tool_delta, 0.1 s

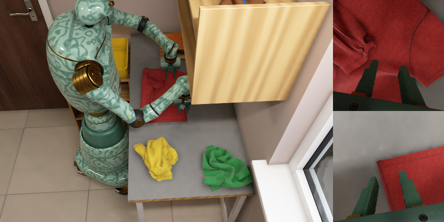R 88 1314 1048, -1 100 0, -100 -1 -6, 34. L 20 1323 1320, -1 100 1, 100 0 5, 34. Base. Camera 2193, 0 78 62, 100 0 0

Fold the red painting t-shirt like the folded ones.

R500498505500500500500 L504527500499500500500 B500500500
